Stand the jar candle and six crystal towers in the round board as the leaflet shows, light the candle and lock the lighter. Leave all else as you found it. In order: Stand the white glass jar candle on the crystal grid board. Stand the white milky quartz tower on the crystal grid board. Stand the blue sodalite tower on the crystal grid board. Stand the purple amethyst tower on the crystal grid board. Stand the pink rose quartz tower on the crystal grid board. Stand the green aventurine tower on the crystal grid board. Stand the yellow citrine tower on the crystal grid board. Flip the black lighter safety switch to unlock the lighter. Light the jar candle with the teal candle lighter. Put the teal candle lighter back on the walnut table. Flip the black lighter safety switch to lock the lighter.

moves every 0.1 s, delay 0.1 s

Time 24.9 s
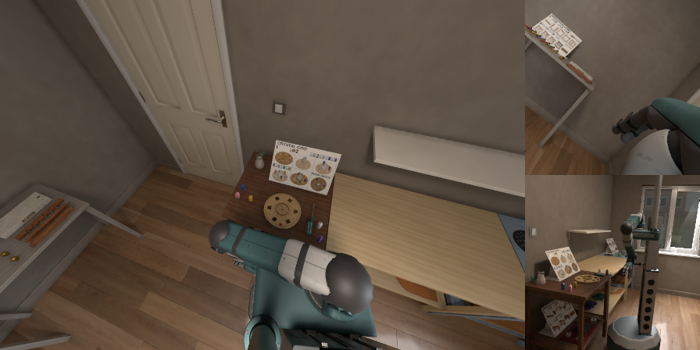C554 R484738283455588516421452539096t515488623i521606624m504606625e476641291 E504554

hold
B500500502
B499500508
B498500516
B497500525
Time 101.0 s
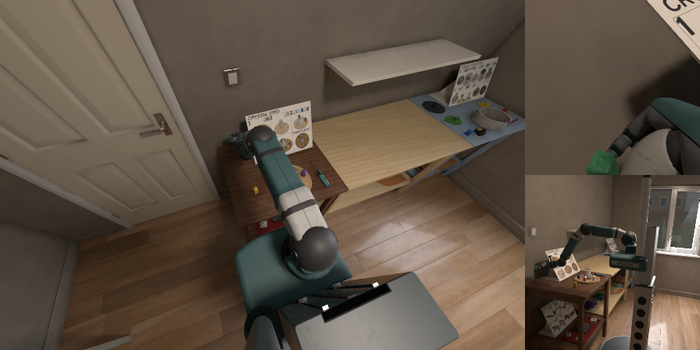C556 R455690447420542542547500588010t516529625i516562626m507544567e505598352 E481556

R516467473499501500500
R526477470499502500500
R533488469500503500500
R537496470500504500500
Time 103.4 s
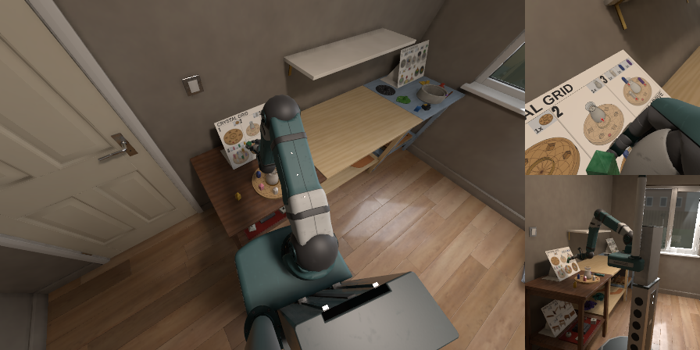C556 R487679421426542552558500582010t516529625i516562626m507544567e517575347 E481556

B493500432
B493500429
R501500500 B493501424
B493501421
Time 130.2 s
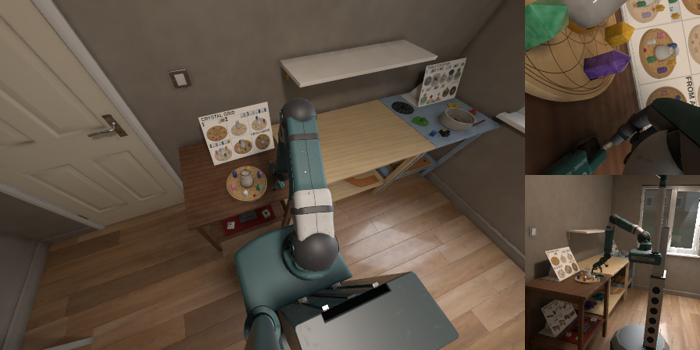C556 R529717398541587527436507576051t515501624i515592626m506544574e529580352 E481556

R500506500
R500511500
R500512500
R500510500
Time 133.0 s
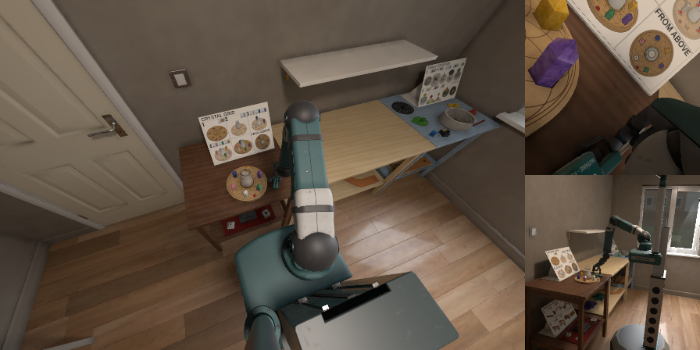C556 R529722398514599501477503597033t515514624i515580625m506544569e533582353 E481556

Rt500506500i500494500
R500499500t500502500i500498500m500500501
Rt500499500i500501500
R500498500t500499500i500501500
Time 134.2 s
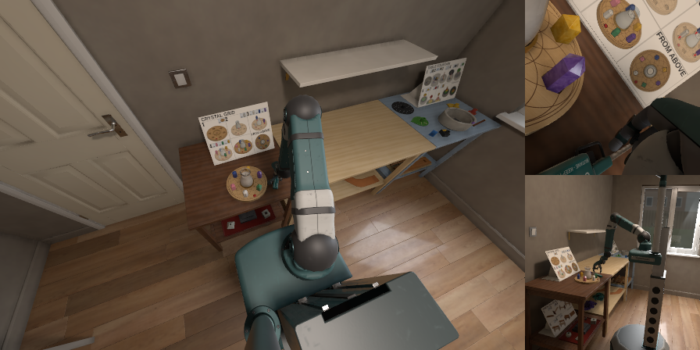C556 R528716395521597508465500594036t515512624i515582625m506544573e532577351 E481556

R500500498500499499500
R500500500
hold
hold
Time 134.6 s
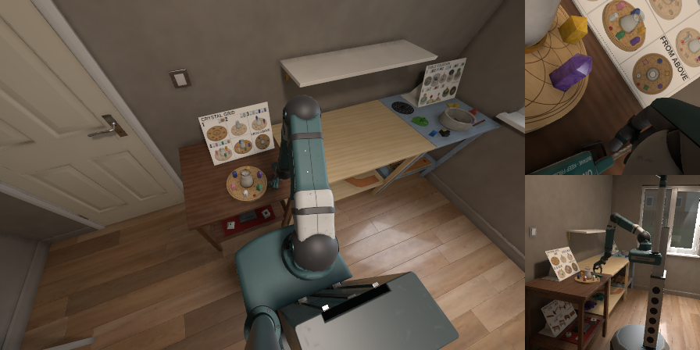C556 R528716395522597508464500593036t515512624i515582625m506544574e531577350 E481556

hold
R500503500501499499500t500503500i500498500
R501507500501497498500t500507500i500493500m500500498
R501510500t500502500i500498500m501500500
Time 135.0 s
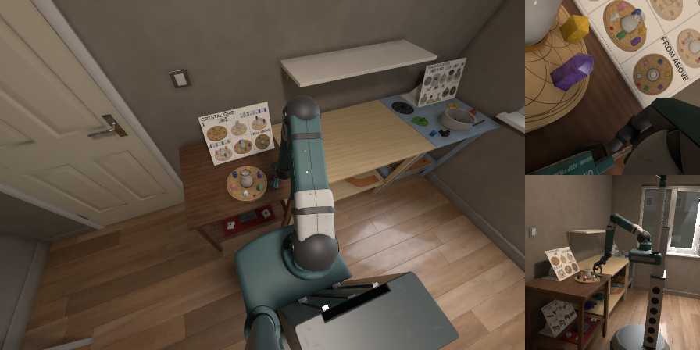C556 R528718395523597509462500593032t515514624i515579625m506544574e531579351 E481556

R500512500t500506500i500494500m500500499
R500512500t500499500i500501500m500500501
R500510500
R500506500i500503500
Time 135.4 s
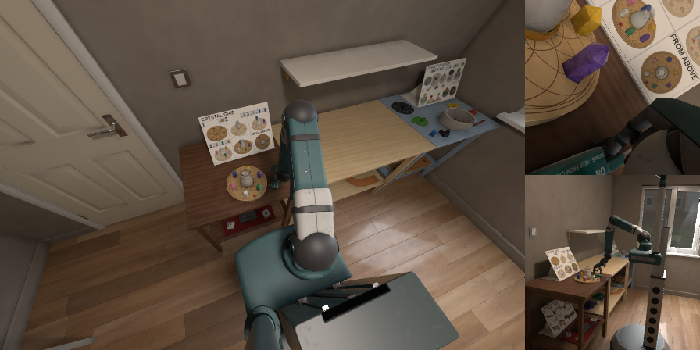C556 R528723395524597509462500592029t515516624i515577625m506544574e531583353 E481556

R500502500
hold
hold
Rt500506500i500495500
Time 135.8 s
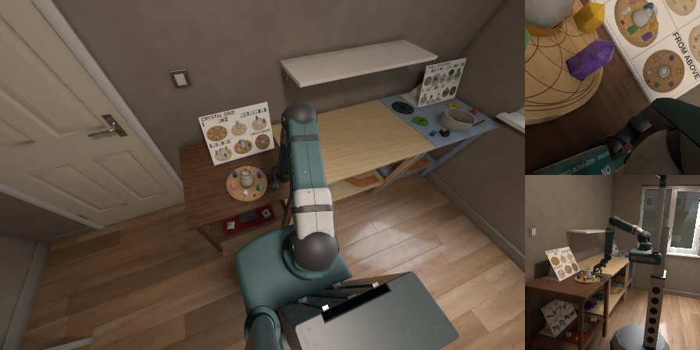C556 R528723395524597510462500592031t515515624i515578625m506544574e531584354 E481556

hold
Ri500495500
Rt500504500i500495500
Rt500504500i500495500
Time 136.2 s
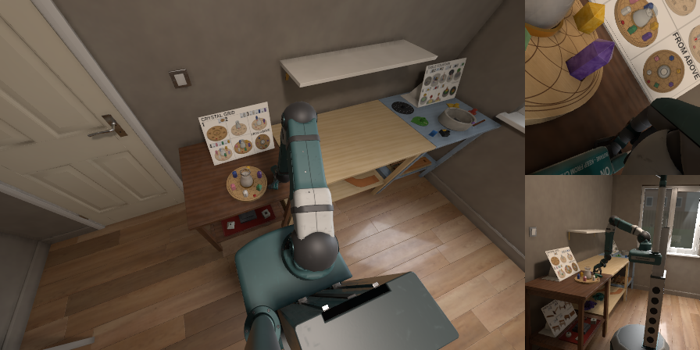C556 R528723395524597510462500592023t515521624i515574625m506544574e531584354 E481556

Rt500504500i500495500
Rt500501500i500498500
Rt501505499i501494499m500500499
Rt501509498i501490498m500500497
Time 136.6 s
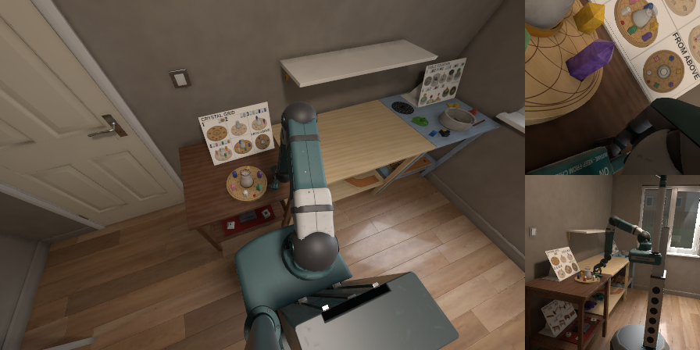C556 R528723395524597510462500592021t515522625i515572626m506544574e531584354 E481556

hold
Rm500500497
Rt500505499i501494499m500500497
Rt500504499i501495499m500500497
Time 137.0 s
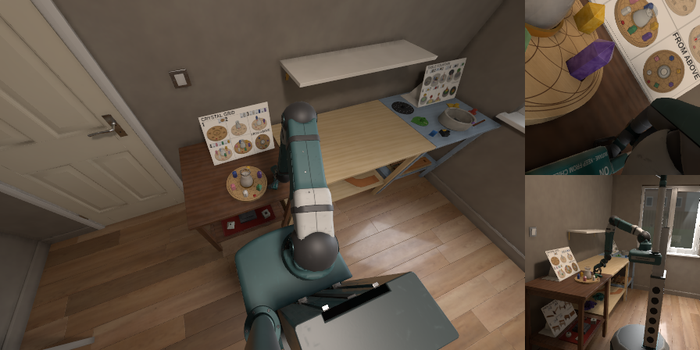C556 R528723395524597510462500592019t515523624i515571625m506544570e531584354 E481556

Rm500500497
hold
R500492500
R499477499499499499500
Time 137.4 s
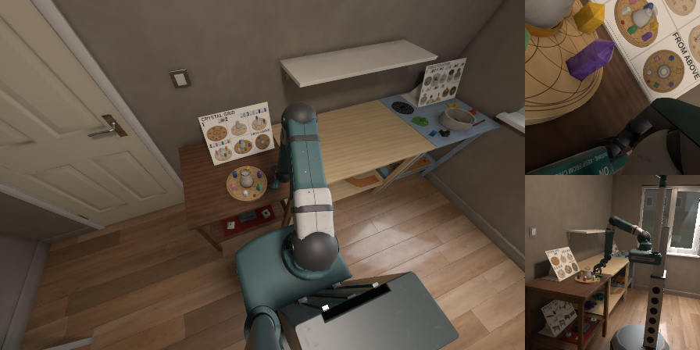C556 R528722395524597509462500592020t515522624i515571625m506544567e531582353 E481556

R496467497496496498500
R492465493490493496500
R489467492487490494500t500506499i500494499
R488471491486489494500t501507499i501493499m500501499
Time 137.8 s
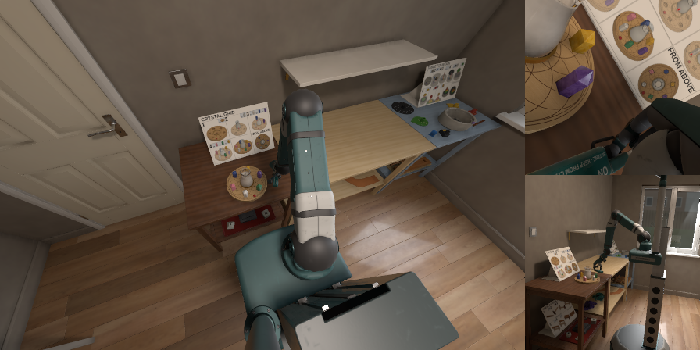C556 R526708392529596501453513587020t515522624i515571625m506544567e530568345 E481556

R487473490485489494500t501508499i501492499m500501498
R487474490485489495500t501509498i501491498m500500497
R487474491485488495500t501510498i501490498m500500497
R487474491485488495500
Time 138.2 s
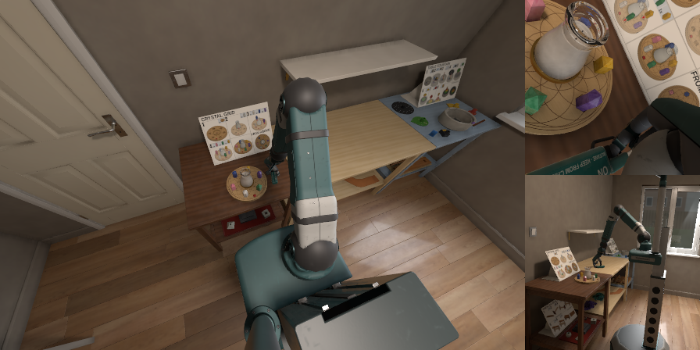C556 R521696387538592486441535573019t515523624i515570625m506544564e527558337 E481556

R487474491485488495500m500501499
R487475491486488495500
R487475491486488496500
R487475490485488496500
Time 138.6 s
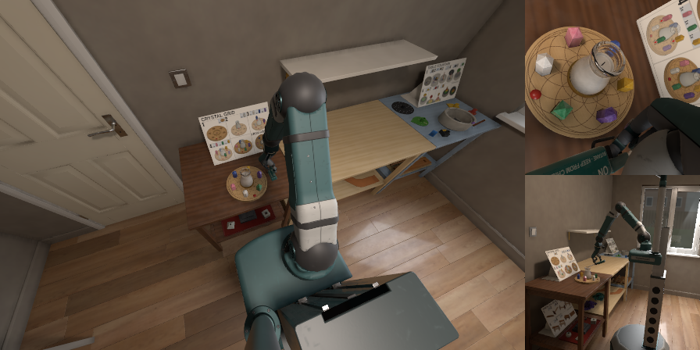C556 R516685383547585476433552552019t515523624i515570625m506545563e524554332 E481556

R487475490485488496500
R487475490486487496500
R488475490486487497500
R488476490485488497500
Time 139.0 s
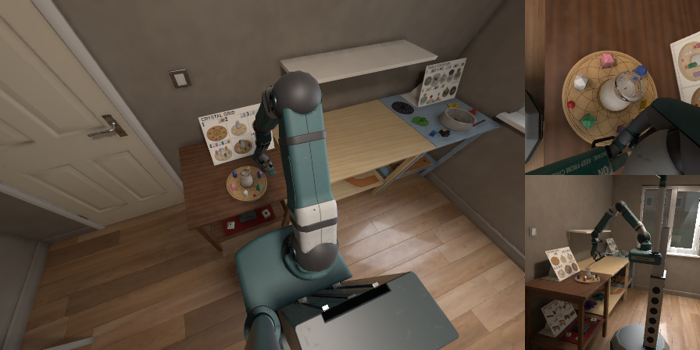C556 R511673378557576469428565527019t515523624i515570625m506545563e520552329 E481556

R488476491485488497500
R488476491485488497500
R489477490486488497500
R490478490486489497500
